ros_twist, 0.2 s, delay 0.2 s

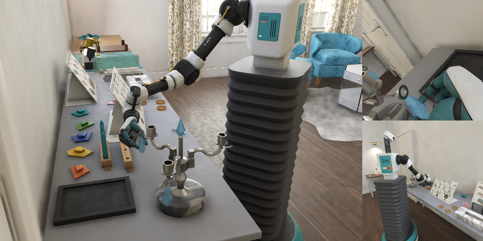R 570 -291 149, 22 89 -41, 97 -24 -1, 11, tips 14 29 124, 15 65 126, 6 45 65, -10 42 57, -22 41 52. Base. Camera 1388 365 697, -79 -47 -40, -51 86 0

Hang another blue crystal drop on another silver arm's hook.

twist: {linear: {x: 0.012, y: 0.034, z: -0.003}, angular: {x: -0.06, y: 0.01, z: -0.04}}
gripper: {position: 0.000}
thumb: {thumb_x: 0.000, thumb_y: 0.000, thumb_z: 0.000}
index: {index_x: 0.000, index_y: 0.000, index_z: 0.000}
middle: {middle_x: 0.000, middle_y: 0.000, middle_z: 0.000}
ring: {ring_x: 0.000, ring_y: 0.000, ring_z: 0.000}
little: {little_x: 0.000, little_y: 0.000, little_z: 0.000}
cmd_vel: {linear: {x: 0.000, y: 0.000}, angular: {z: 0.00}}
